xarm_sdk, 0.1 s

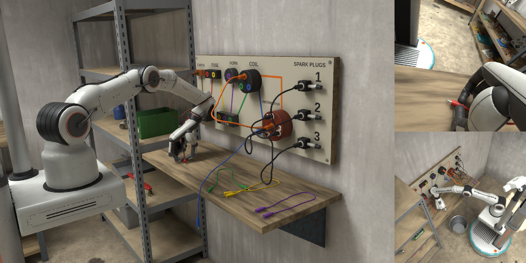R 609 305 765, 1 -16 -99, -88 46 -8, 0, tips 25 53 154, 26 79 156, 9 63 89, -14 60 80, -31 59 73. Base. Camera -118 -1049 1315, 49 83 -26, 85 -52 -7
arm.set_servo_cartesian([608.8, 305.5, 764.9, -175.1, -7.6, -118.3])
arm.set_gripper_position(0)
arm.move_thumb(24.7, 53.4, 154.2)
arm.move_index(26.0, 78.7, 156.3)
arm.move_middle(9.2, 63.4, 89.3)
arm.move_ring(-14.3, 59.6, 79.9)
arm.move_little(-31.1, 59.2, 72.7)
base.move(0.0, 0.0, 0.0)

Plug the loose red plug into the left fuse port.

arm.set_servo_cartesian([605.1, 307.6, 788.3, -174.2, -6.7, -116.9])
arm.move_thumb(28.4, 77.6, 140.5)
arm.move_index(31.1, 55.6, 141.7)
arm.move_middle(9.2, 63.7, 89.2)
arm.move_ring(-14.8, 60.2, 79.4)
arm.move_little(-30.5, 58.8, 73.2)
base.move(0.1, 0.0, 0.0)
